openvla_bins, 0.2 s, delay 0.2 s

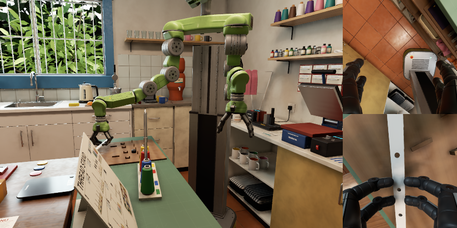R -417 190 1382, -1 98 18, 99 3 -12, 15, tips 18 -17 130, 18 14 130, -18 15 130, -18 -16 130. L 298 84 1073, 0 98 18, -88 -9 47, 126, tips 18 74 147, 18 -74 147, -18 -74 147, -18 74 147. Base. Camera 484, 1 -98 -18

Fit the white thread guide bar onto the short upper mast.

128 128 128 128 128 128 1 128 128 128 128 128 128 128 128 128 128 128 128 128 128 128 128 128 128 255 128 128 128 128 128 128 128 128 128 128 128 128 128 128 128
